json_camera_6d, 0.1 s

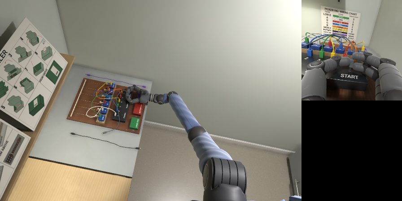R -182 -54 1797, -98 -17 5, 17 -86 47, 4, tips 0 -14 159, 15 12 160, -15 13 160. Base. Camera 1557, 12 -54 -83
{"arm": {"position": [-0.182, -0.054, 1.797], "rotation": [0.040, -0.473, -0.880, 0.173, -0.864, 0.472], "gripper": 0.004, "thumb": [0.000, -0.014, 0.159], "index": [0.015, 0.012, 0.160], "middle": [-0.015, 0.013, 0.160]}, "base": [0.000, 0.000, 0.000]}

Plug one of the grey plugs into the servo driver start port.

{"arm": {"position": [-0.181, -0.054, 1.796], "rotation": [0.041, -0.472, -0.881, 0.173, -0.865, 0.472], "gripper": 0.000, "thumb": [0.000, -0.008, 0.155], "index": [0.015, 0.007, 0.158], "middle": [-0.015, 0.008, 0.158]}, "base": [0.000, 0.000, 0.000]}
